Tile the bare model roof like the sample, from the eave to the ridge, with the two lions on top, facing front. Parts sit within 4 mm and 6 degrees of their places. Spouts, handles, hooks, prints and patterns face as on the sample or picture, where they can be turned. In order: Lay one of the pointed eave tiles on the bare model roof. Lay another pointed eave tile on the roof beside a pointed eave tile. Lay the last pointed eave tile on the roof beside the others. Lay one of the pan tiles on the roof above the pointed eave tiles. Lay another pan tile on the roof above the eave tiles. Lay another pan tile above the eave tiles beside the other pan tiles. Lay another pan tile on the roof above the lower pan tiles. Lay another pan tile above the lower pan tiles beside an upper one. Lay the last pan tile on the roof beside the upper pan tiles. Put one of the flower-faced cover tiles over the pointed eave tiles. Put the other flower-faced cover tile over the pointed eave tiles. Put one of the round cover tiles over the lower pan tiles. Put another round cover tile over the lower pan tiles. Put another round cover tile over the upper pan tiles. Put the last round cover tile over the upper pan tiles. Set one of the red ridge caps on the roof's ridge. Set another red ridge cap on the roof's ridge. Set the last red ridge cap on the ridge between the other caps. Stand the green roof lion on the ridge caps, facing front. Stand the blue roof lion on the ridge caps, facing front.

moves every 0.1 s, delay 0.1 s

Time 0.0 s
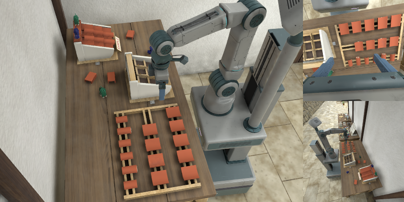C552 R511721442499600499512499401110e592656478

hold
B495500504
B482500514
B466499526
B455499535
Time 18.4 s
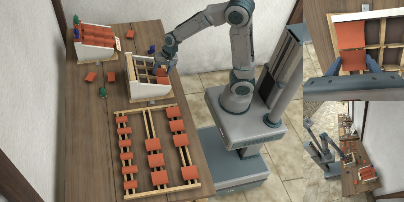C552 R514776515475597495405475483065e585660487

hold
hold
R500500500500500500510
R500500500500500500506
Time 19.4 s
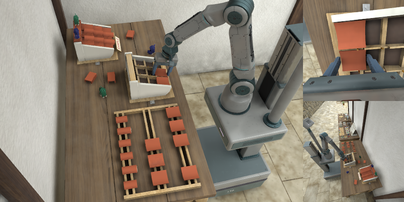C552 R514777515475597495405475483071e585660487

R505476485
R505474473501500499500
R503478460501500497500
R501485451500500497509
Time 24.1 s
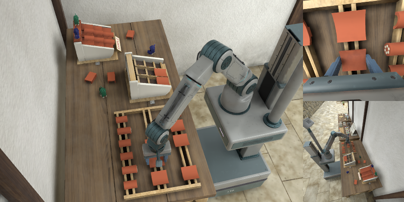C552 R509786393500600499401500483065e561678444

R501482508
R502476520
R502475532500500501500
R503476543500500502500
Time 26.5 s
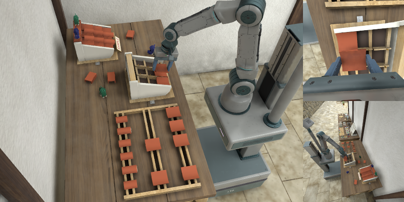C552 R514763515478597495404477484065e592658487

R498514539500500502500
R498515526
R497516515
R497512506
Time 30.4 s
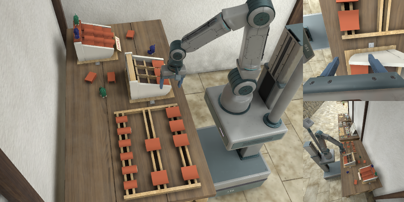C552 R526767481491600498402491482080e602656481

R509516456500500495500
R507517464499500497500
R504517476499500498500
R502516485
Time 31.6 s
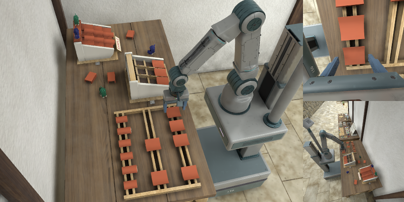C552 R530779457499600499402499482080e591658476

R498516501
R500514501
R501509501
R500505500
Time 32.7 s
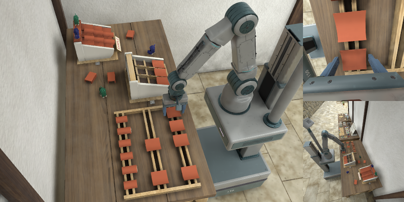C552 R530786458499600499402499482072e585660474

hold
hold
hold
R498492503
R495483508
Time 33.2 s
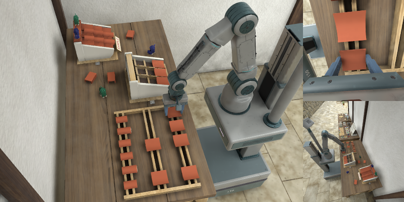C552 R530785458499600499402499482065e585660474

R490475516500500502500
R486472523500501504500
R481470530499500505500
R478470534499500506500
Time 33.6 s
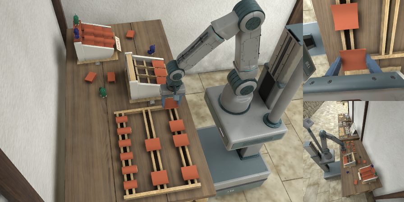C552 R525775465495600498402495483065e591658477

R475471538499500507500
R475473539499500507500
R474476541499500508500
R474482541499500507500
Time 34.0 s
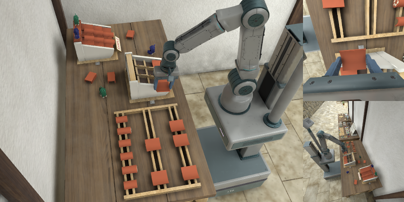C552 R514763481485599496403485483065e596657481

R476494537499500506500
R480506530499500506500
R488513519
R495516509500501502500
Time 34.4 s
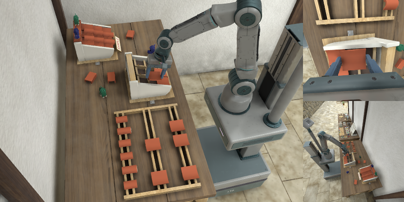C552 R505762496477597494404476483065e592658483

R498513503
R499508501
hold
hold
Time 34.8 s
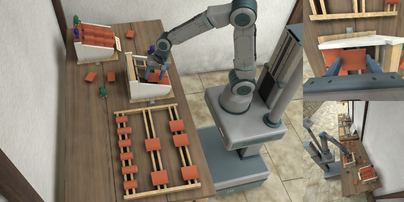C552 R504766497476597495404475484065e588659483

hold
R501504498500499501500
R501508498
R500510498
R499509500
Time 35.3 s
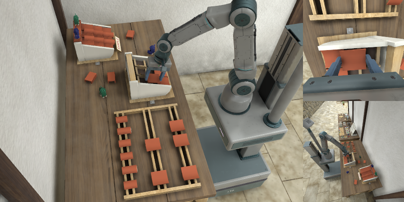C552 R504768497475597495405474483065e587659483

R500507500
R500505500
R500503500
hold
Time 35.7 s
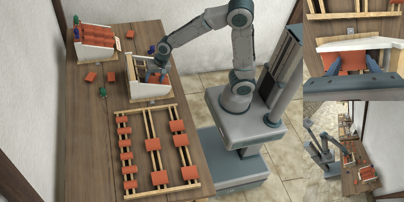C552 R504771497475597495405474483065e585659484

hold
R500501500500500500510
R500501500500500500506
hold
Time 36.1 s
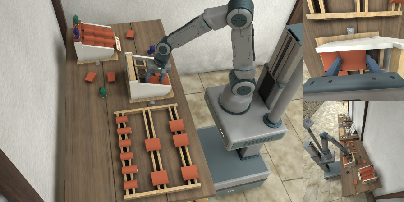C552 R504771497475597495405475483075e585659484

hold
hold
hold
R503491498
R507483495
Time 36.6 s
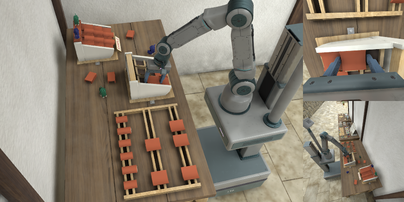C552 R505770496475597495405475483071e586659483

R513478486501500499500
R518480474501500496500
R522487462501500495500
R524496455501500494509
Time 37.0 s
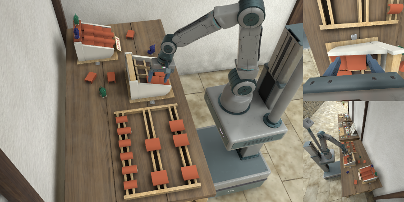C552 R510763489478598496404478483071e594657482

R523503451501500494500
R522507450501500494500
R522510451501500494500
R522513451501500493500
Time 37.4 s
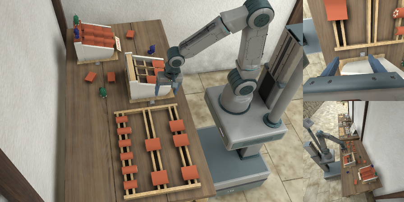C552 R522765465488599498402487482080e600657479

R520515451500501493500
R519517453500501494500
R517517458500500495500
R515517465500499496500
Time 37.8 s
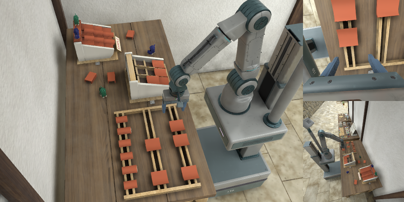C552 R529771448496600499402495483080e596657476

R510516475500500497500
R506514484
R503510492
R501506497
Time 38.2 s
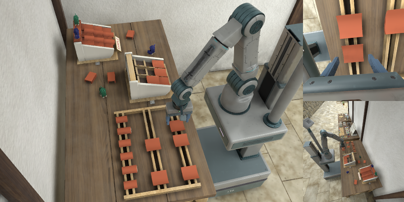C552 R533778438499600499401499483080e589659471

R500503499
hold
hold
hold
R500507501
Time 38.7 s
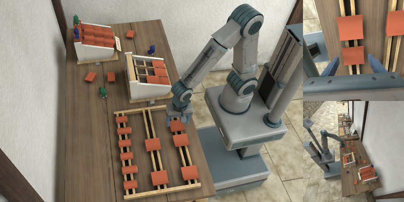C552 R533779438499600499401499483080e588659471

R501513502500499499500e488503500
R501515501
R500513501
R500509500
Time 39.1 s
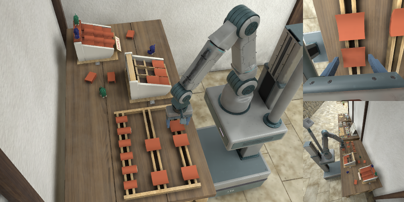C552 R534784438500600499402500482080e584660470

R500505500
hold
hold
R500500500500500500474
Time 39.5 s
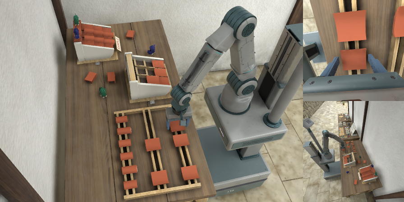C552 R534786438500600499402500482080e583661470

hold
hold
hold
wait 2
R498493505
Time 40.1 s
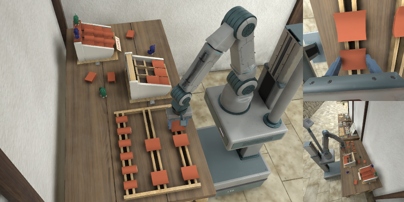C552 R534786438500600499402500482065e583661470

R496486510
R492481520500500501500
R488479528500500502500
R485478536500500503500
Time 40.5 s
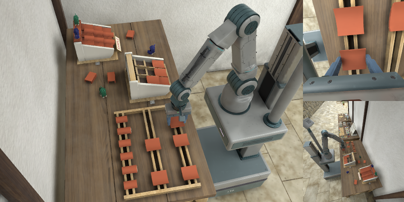C552 R532781442499600499402499482065e586659472

R483478541499500504500
R482479544499500505500
R481481544500500505500
R481482544500500505500
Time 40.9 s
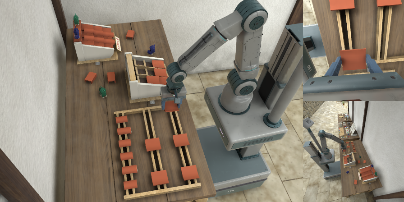C552 R525772459494600497402493482065e594657478

R481483545500500505500
R481484546500500505500
R481485545499500504500
R481487545499500504500
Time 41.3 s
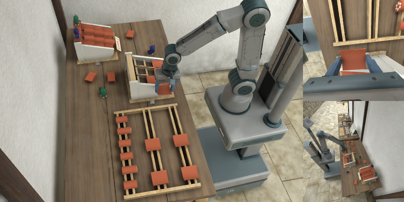C552 R517764478486599497403486482065e597657481

R481489546500500505500
R480492547500500505500
R480496546499501505500
R483504540499501504500
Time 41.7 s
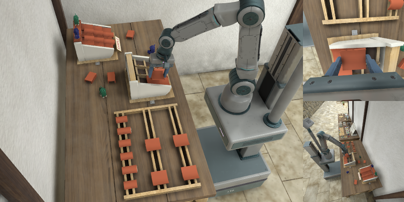C552 R508759498480598496404480482065e594658484

R487510532500500503500
R491514521
R495515511500500501500
R499512504500500501500
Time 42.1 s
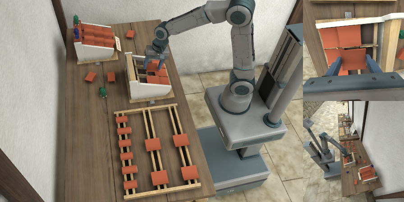C552 R502763512476597495405475483065e585659487

R500507501
hold
hold
hold
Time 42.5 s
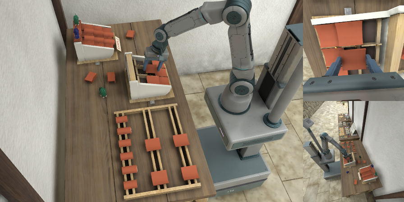C552 R501766513475597495405475483065e583660488

R500504499
R499508499
R499509499
R500508500
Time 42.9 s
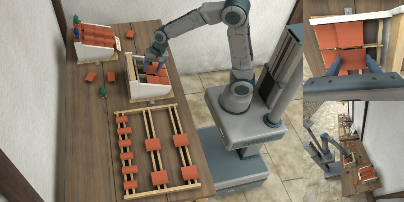C552 R501768512475597495405475483065e582660488

R500506500
R500505500
R500503500
hold
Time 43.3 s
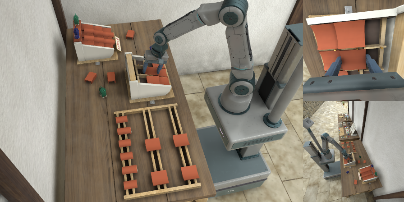C552 R501771512475597495405475483065e580661489

hold
R500501500500500500510
R500501500500500500506
hold
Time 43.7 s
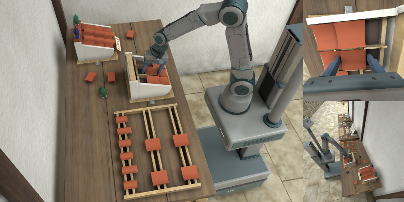C552 R501771512475597495405475483072e580661489

hold
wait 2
R502491498
R504483493
R506479481500500499500
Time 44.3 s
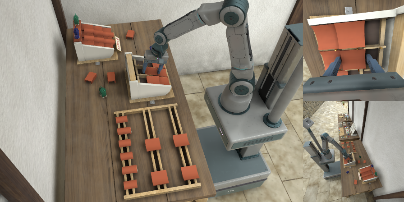C552 R502768511475597495405475483071e583660488

R506480468501500498500
R504484456501500497500
R504490449501500496509
R502496447500500496500
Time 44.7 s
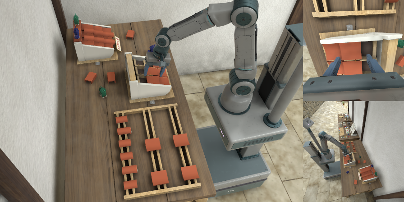C552 R504762497478598496404478483071e589658484

R502499445500500496500
R501501446500500496500
R501503445501500496500
R500505445501500496500
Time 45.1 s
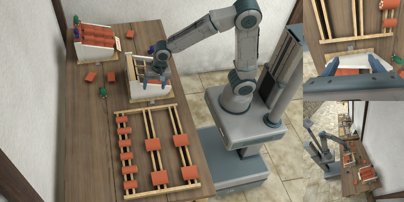C552 R505761474484599497403484483080e590658480

R500505446500500496500
R500506446500500496500
R500508446500500496500
R500510446500500495500
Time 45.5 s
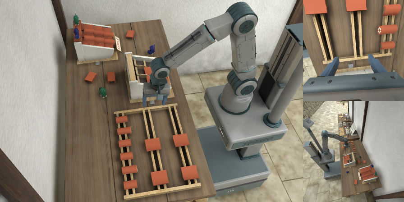C552 R506764451490600498402490483080e584660474

R499511447500500496500
R499513447500500496500
R500515448500500496500
R500517454500500497500e477514480
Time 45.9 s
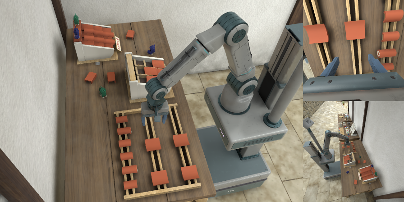C552 R506770425498600499402498483080e572666463

R500517463500500498500e480514483
R500516475
R500515484500500499500
R499511493
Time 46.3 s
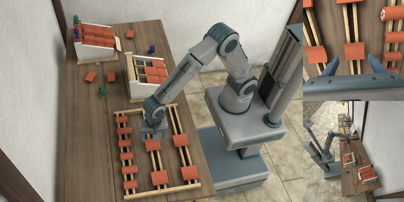C552 R506776414500600499401500483080e567670458

R500507498
R500503500
hold
hold
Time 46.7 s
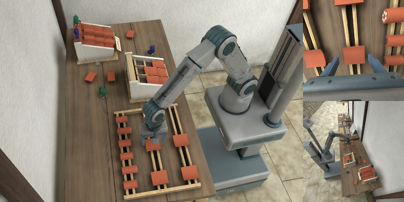C552 R506779412500600499401500483080e565671456

hold
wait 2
R500506500
R500513500500499501500
R500516500
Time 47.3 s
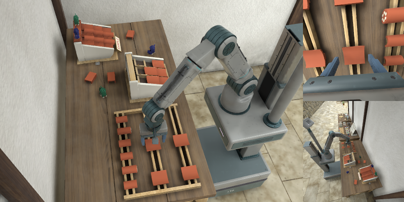C552 R506780412500600499401500483080e564672455

R500513500
R499509500
R499505500
R500502500
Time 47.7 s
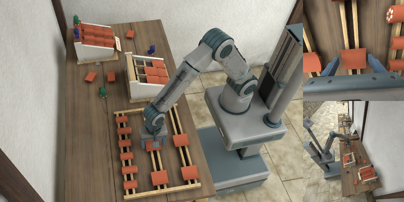C552 R505785412500600499402499482080e562673454

hold
R500500500500500500474
hold
hold
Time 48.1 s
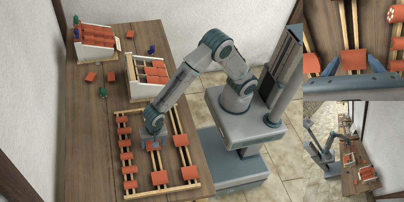C552 R505786412499600499402499482065e562674454

hold
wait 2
R500492503
R500483507
R500475517
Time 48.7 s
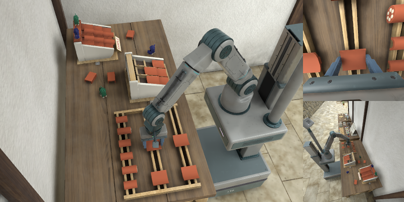C552 R505785413500600499402499482065e563673454

R499473527500500501500
R498473538500500502500
R497476545500500503500
R498480549499500503500
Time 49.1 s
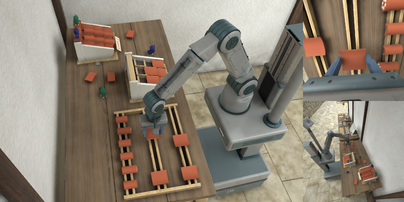C552 R505774423498600499402498482065e569667462

R498482549499500503500
R498484550500501503500
R497486551500500503500
R497488552500500503500
